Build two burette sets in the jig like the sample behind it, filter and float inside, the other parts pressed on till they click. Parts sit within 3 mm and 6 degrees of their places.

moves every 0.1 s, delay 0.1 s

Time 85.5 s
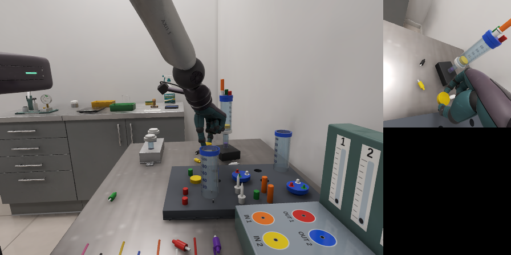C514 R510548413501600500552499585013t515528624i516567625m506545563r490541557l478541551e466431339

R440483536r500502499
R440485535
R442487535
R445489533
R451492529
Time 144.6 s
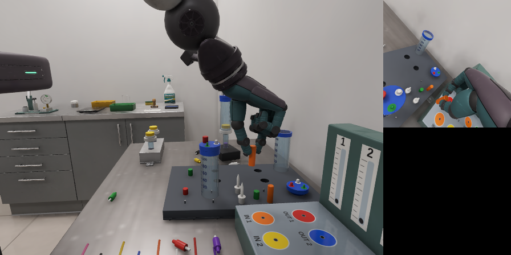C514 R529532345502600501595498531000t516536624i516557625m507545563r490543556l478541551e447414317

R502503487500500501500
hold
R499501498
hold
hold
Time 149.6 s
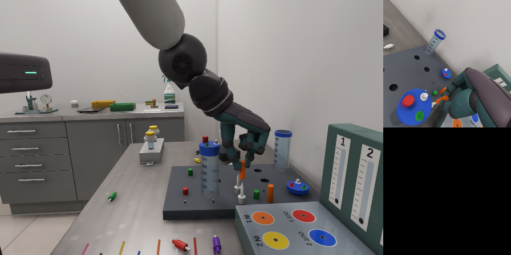C514 R526543355505600502595495531000t516536624i516557625m507545563r490543556l478541551e454419322

R499478499
R499476495
R500477485500500501500
R501480473499500502500
R503484462499500503500
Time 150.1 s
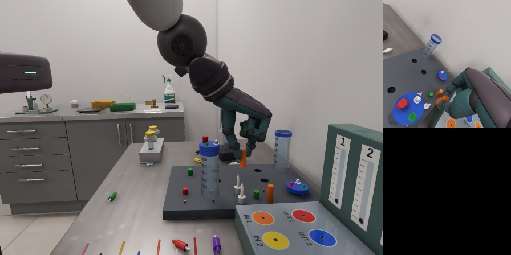C514 R526536354505600502595495531000t516536624i516557625m507545563r490543556l478541551e451414321

R503488455499500503500
R503494455
R502498459499500502500
R501502469
R501504479
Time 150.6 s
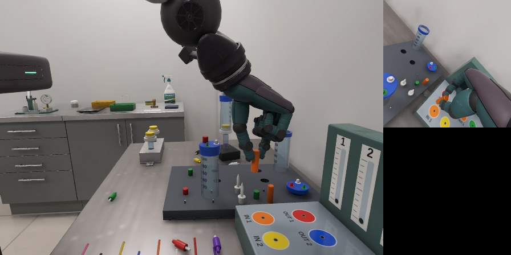C514 R528532338501600501595499531000t516536624i516557625m507545563r490543556l478541551e444416310

R500503488
hold
R499500498
hold
hold
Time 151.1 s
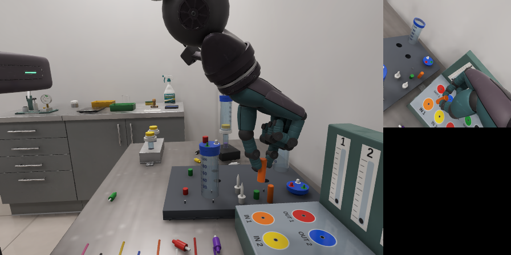C514 R528533332500600500595500532000t516536624i516557625m507545563r490543556l478541551e442418306

R499499505
R498499512
R497503524501500499500
R496508534
R496514541501500498500
R496517543501500497500
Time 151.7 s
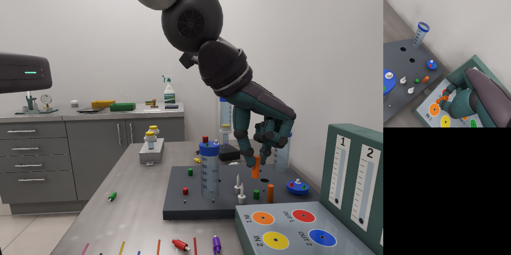C514 R528534340501600501595499531000t516536624i516557625m507545563r490543556l478541551e445417310

R495518539
R496517533501500498500
R496515524
R497513516
R498508509500500499500
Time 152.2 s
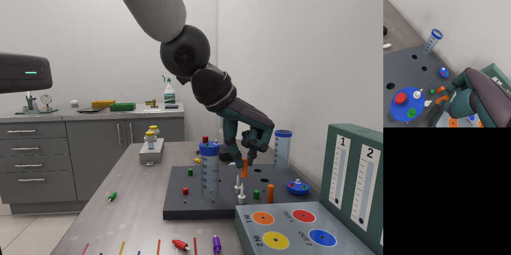C514 R526541354504600502595496531000t516536624i516557625m507545563r490543556l478541551e453418320

hold
R499501502
hold
hold
hold
R499492500
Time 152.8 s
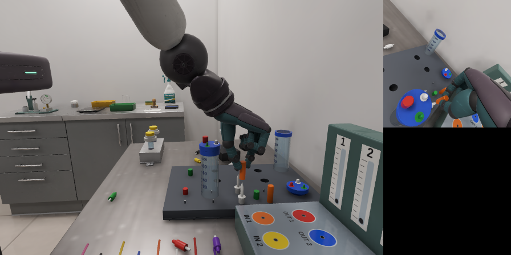C514 R526543355504600502595495531000t516536624i516557625m507545563r490543556l478541551e454419322

R499484499
R499476497
R500473494500500501500
R503474483
R505478472499500503500
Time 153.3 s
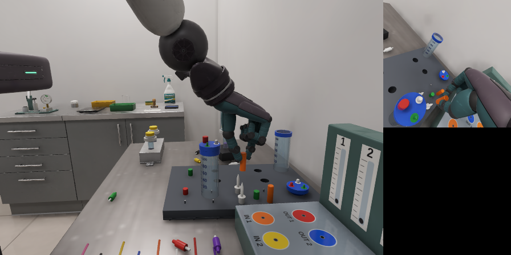C514 R526537355504600502595495531000t516536624i516557625m507545563r490543556l478541551e452415322

R507485464499500503500
R507492463499500503500
R506499470499500502500
R504503478
R502503487
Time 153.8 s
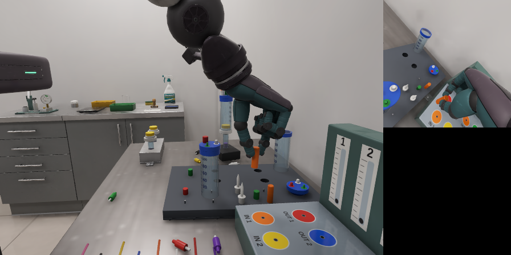C514 R529532343501600501595499531000t516536624i516557625m507545563r490543556l478541551e447415314

R500502494
hold
hold
hold
R498499506
R496501512
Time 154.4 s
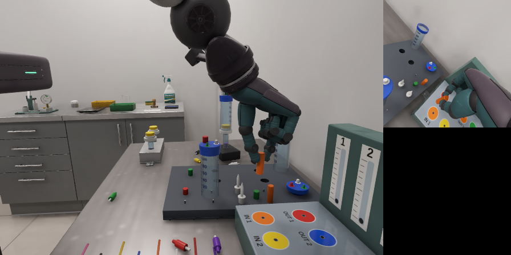C514 R530533340500600500595500532000t516536624i516557625m507545563r490543556l478541551e446417312

R493507523500500498500
R491514532501500498500
R491519535501500497500
R491522533501500497500
R493520525
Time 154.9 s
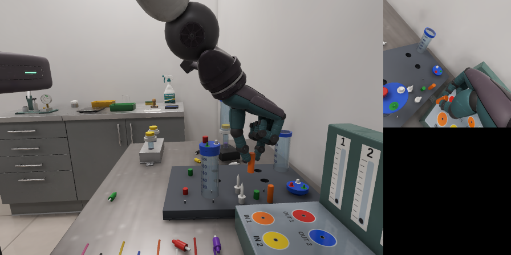C514 R528536348502600501595498531000t516536624i516557625m507545563r490543556l478541551e450416318

R495517517e512511509
R497510509
hold
hold
hold
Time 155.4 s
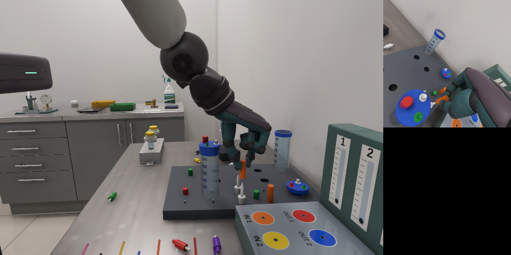C514 R526543355504600501595496531000t516536624i516557625m507545563r490543556l478541551e454419322

hold
R499493500
R499485499
R498477498
R497474495
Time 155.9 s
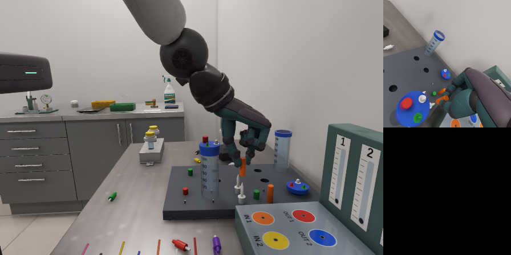C514 R526540356504600501595496532000t516536624i516557625m507545563r490543556l478541551e454418323

R495474485500500501500
R493478475499500502500
R491485468499500503500
R491492467499500503500
R492499472
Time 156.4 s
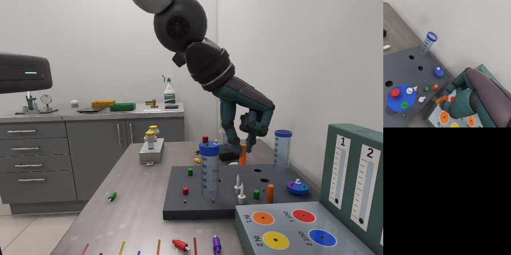C514 R524532348502600500595498531000t516536624i516557625m507545563r490543556l478541551e447411319

R494503480500500502500
R496504488
hold
hold
hold
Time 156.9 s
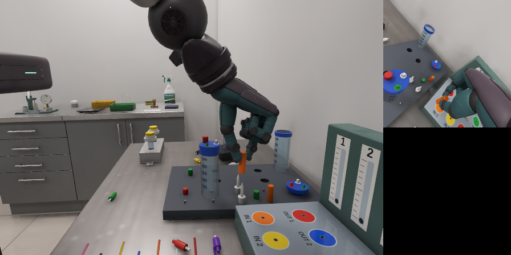C514 R523533341500600500595500531000t516536624i516557625m507545563r490543556l478541551e444413313

R499499500
Rt500515495i502484494
R500499503
R501499508500500499500
R503503516500500498500
R505511525500500497500
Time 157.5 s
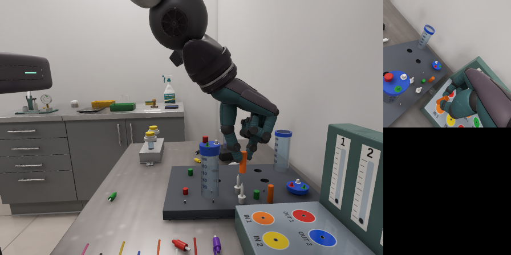C514 R523533342500600500595500531000t514536624i516557625m507545563r490543556l478541551e444413313

R506518530501500497500
R506522531501500497500
R505521526501500497500
R503518518
R502513511
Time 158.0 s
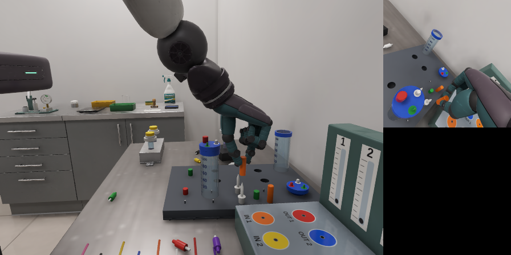C514 R526540353504600501595496531000t514536624i516557625m507545563r490543556l478541551e451416320

R500507505t503516495
R499503502
hold
hold
R499492500
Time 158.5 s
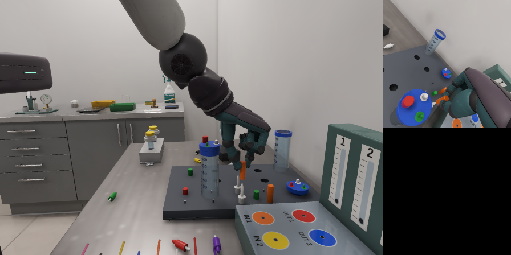C514 R526543355505600501595495531000t515536625i516557625m507545563r490543556l478541551e454419322

R499484500
R500476498
R500474494
R503475483500500501500
R505479472499500503500
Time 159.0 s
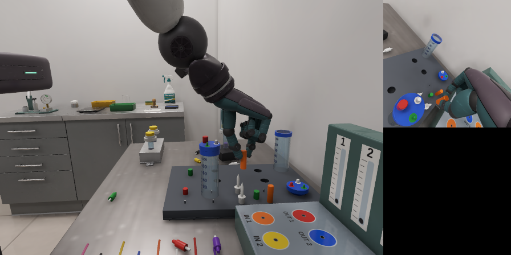C514 R526536354505600501595495531000t515536625i516557625m507545563r490543556l478541551e452415322

R508485464499500503500
R507492463499500503500
R506499469
R503503478500500502500
R502503488
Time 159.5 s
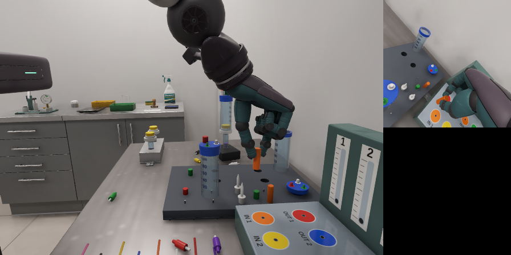C514 R529532342501600500595499531000t515536625i516557625m507545563r490543556l478541551e447414315

hold
R499501498
hold
hold
hold
R498499506
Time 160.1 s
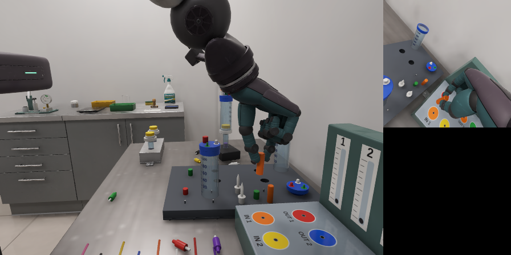C514 R530533340500600500595500531000t515536625i516557625m507545563r490543556l478541551e446416313

R496501513500500499500
R494507523500500498500
R492514532500500497500
R491519534501500497500
R491522532501500497500
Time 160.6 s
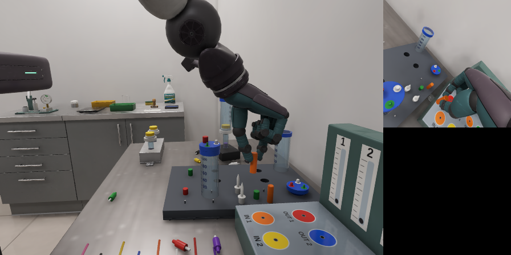C514 R528536347502600501595498531000t515536625i516557625m507545563r490543556l478541551e449416316

R493520524
R495516517
R497510509500500499500
hold
R498502501
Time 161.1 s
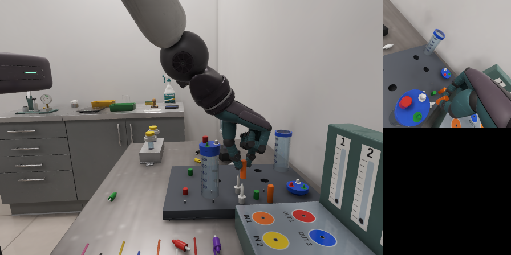C514 R526543355504600501595495531000t515536625i516557625m507545563r490543556l478541551e454419322

hold
hold
R499492500
R499484500
R499476498
R500473494
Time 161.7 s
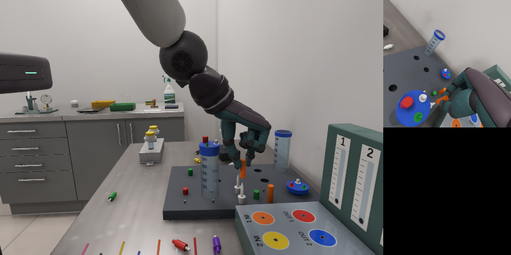C514 R526541355505600501595495531000t515536625i516557625m507545563r490543556l478541551e454418322

R503474483500500501500
R506478471499500503500
R508485464499500503500
R507492463499500503500
R506499470
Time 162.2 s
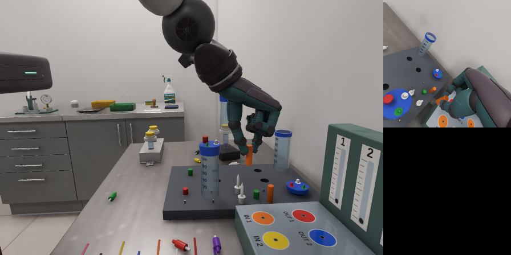C514 R528532348503600501595497531000t515536625i516557625m507545563r490543556l478541551e448413319

R503503478500500502500
R502504488
hold
R499501498
hold
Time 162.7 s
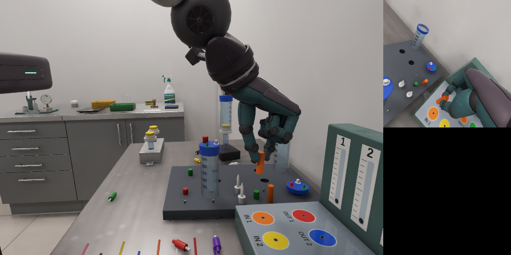C514 R530533340500600500595500531000t515536625i516557625m507545563r490543556l478541551e446416313

hold
hold
R498499506
R496501513500500499500
R494507524500500498500
R491514532500500497500
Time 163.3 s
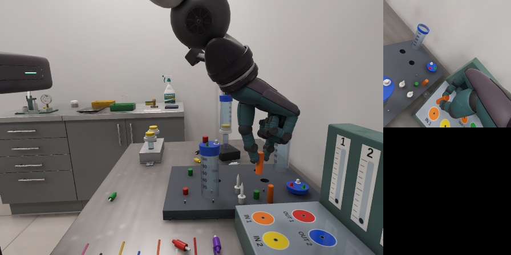C514 R530533341500600500595500531000t515536625i516557625m507545563r490543556l478541551e447416314

R491519534501500496500
R491521532
R493520525501500497500
R495517517
R496511509
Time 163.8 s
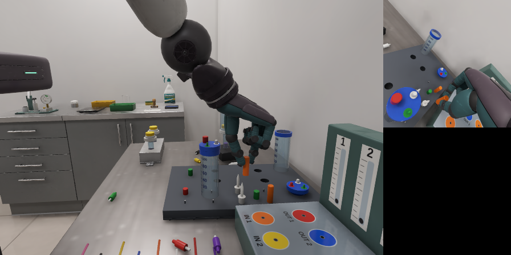C514 R527540353504600501595496531000t515536625i516557625m507545563r490543556l478541551e452417321

hold
hold
hold
R499499500
hold
R499495500
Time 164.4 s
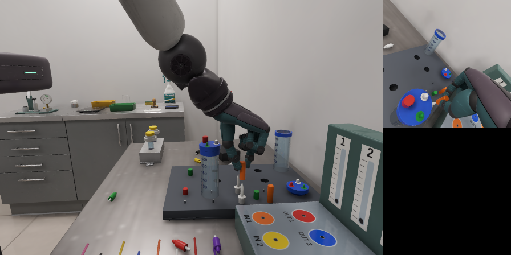C514 R526543355505600502595495531000t515536625i516557625m507545563r490543556l478541551e454419322

R499488500
R499480499
R500475497
R502474489500500501500
R504476477499500503500
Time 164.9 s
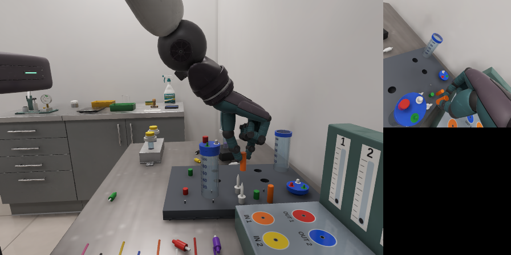C514 R526537355505600501595495531000t515536625i516557625m507545563r490543556l478541551e452415322

R507481467499500503500
R508488463499500504500
R506496466
R505502474
R502504482500500501500
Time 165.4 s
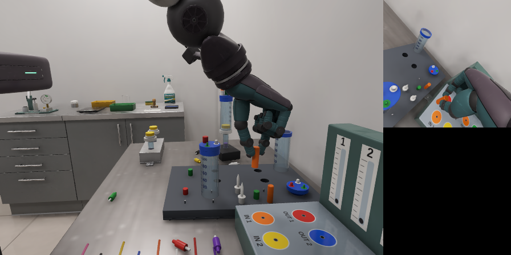C514 R529532343501600500595499531000t515536625i516557625m507545563r490543556l478541551e447414316

hold
R500501496
hold
hold
hold
R497499506
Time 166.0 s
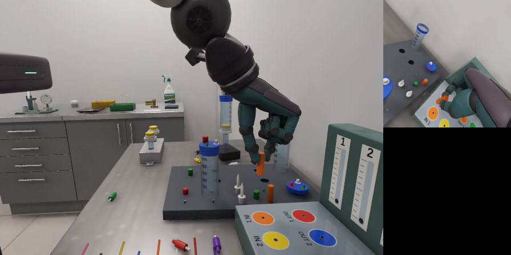C514 R530533339500600500595500532000t515536625i516557625m507545563r490543556l478541551e446416313

R496501513500500499500
R493507524500500498500
R491514532501500497500
R491519534
R491522532501501497500
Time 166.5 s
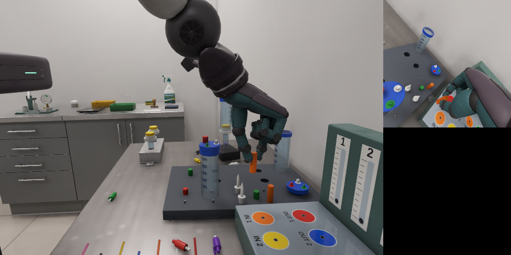C514 R528536347502600501595498532000t515536625i516557625m507545563r490543556l478541551e448416316

R493520525
R495517517
R497510509500500499500
hold
hold
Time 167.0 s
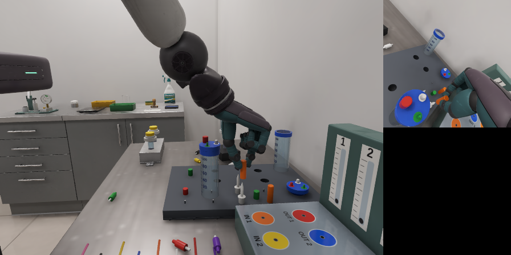C514 R526543355505600501595495531000t515536625i516557625m507545563r490543556l478541551e454418323

hold
hold
R499492500
R499485500
R499477498
R500474494
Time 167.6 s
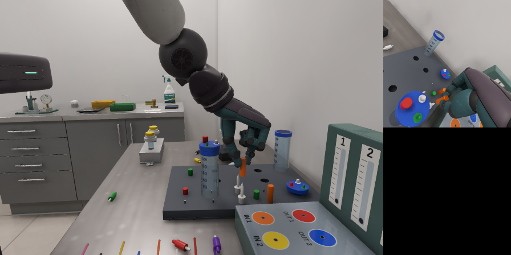C514 R526540355505600501595495531000t515536625i516557625m507545563r490543556l478541551e454417323

R503474483500500501500
R506478471499500503500
R507485464
R507492463499500503500
R506499469
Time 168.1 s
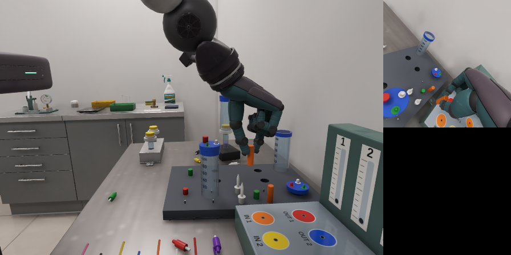C514 R528532347502600500595498531000t515536625i516557625m507545563r490543556l478541551e448413319

R504503478500500502500
R502503487
hold
R499501498
hold
